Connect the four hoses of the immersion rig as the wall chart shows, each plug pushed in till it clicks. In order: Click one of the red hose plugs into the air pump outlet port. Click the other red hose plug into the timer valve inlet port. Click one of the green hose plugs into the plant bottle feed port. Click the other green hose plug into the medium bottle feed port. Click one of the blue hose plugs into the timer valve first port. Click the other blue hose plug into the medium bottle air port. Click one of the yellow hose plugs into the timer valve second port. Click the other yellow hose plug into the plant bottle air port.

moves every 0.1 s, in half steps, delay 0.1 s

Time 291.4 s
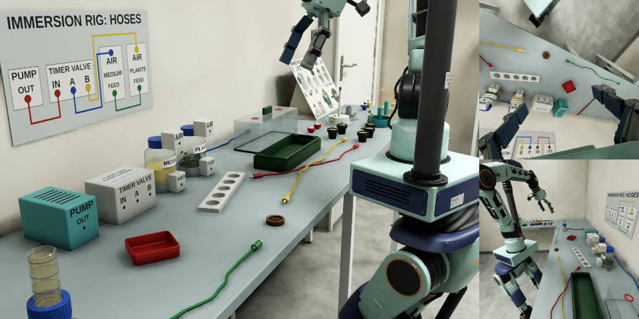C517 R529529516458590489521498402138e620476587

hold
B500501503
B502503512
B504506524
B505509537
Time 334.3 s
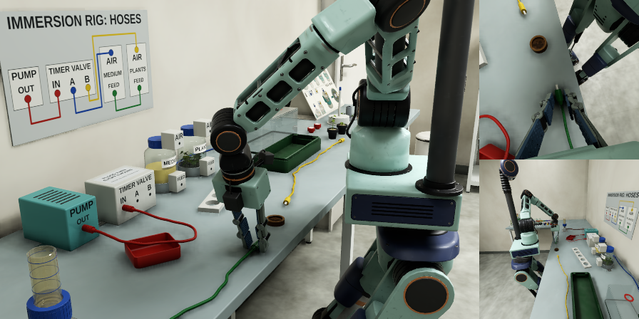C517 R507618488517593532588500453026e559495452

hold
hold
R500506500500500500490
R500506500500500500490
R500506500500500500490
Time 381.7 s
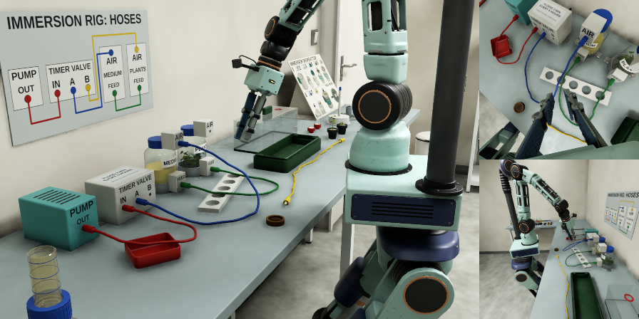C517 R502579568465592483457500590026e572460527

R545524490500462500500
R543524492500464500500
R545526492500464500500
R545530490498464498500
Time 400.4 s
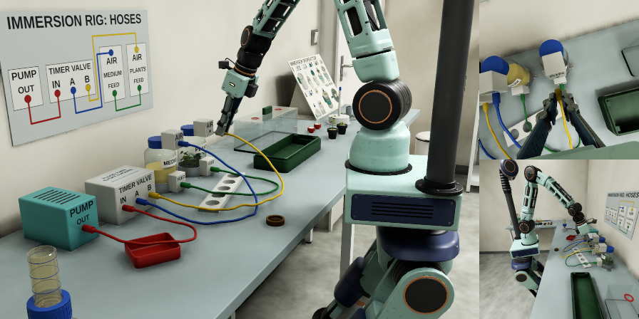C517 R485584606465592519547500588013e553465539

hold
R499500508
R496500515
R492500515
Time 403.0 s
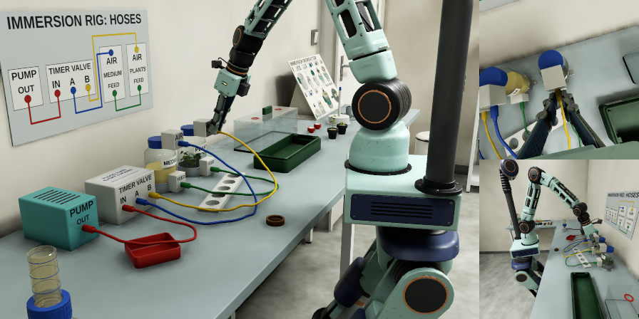C517 R479584611465592518547500588013e548468543

hold
R508500497500500498513
hold
hold
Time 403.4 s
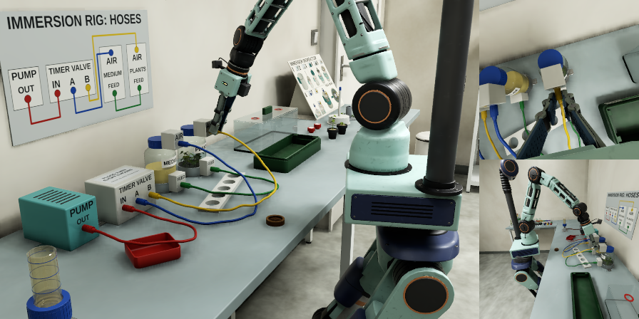C517 R480584611465592518547500588016e549467543

hold
R504490498
R513468492
R525446487500500500515
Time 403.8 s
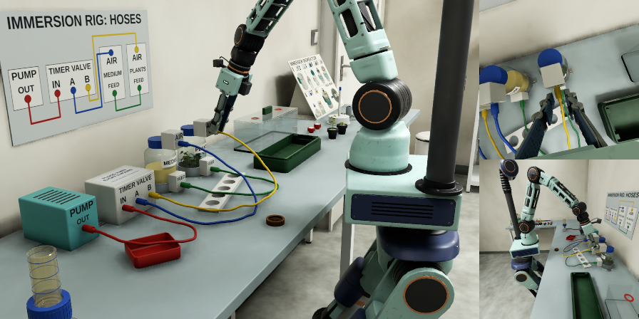C517 R481583611466592518547500588026e549467542

R534432480
R547426474500500500540
R562426468500500500540
R568430465498500500540
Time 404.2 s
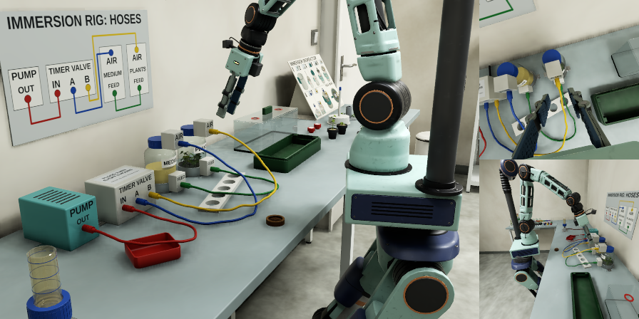C517 R490567606465592519547500588052e561462534

R566436463498500500540
R547454474500500498540
R523478489500500498535
hold
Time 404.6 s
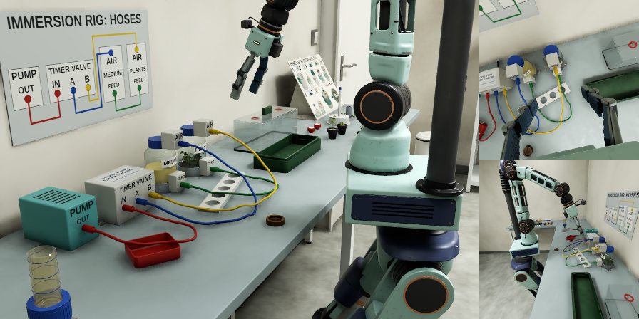C517 R502555599465592519547500588108e579460524

R498502502498500498523e505500509
R508492497e519500504
R517482490500500500500
R517484492
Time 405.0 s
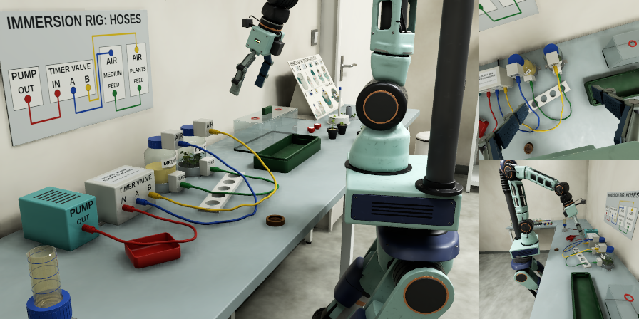C517 R503554599466592518547500588138e582460525

R507492495
hold
hold
hold
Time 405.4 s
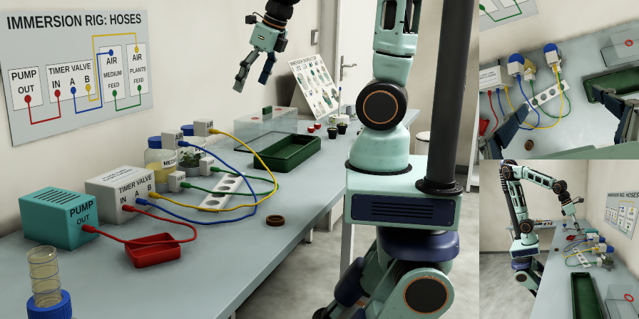C517 R505552598466592518547500588138e585460523

hold
hold
hold
hold
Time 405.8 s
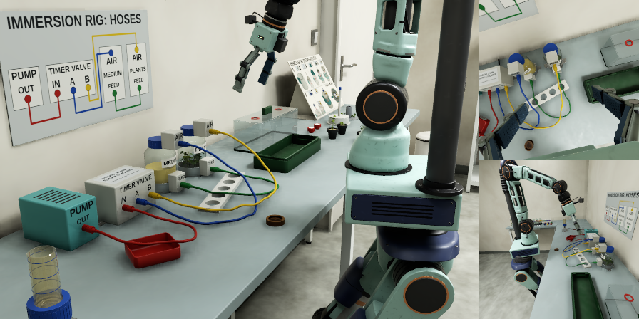C517 R505552598466592518547500588138e585460523

hold
hold
hold
hold
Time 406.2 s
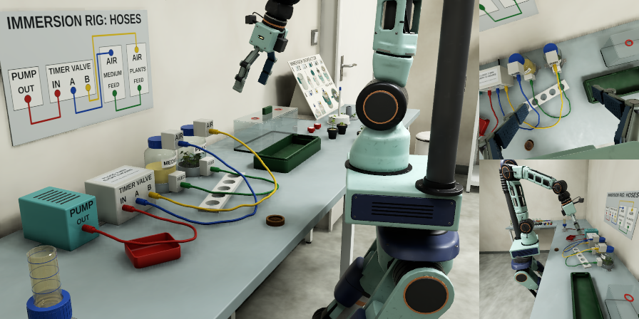C517 R505552598466592518547500588138e585460523

done
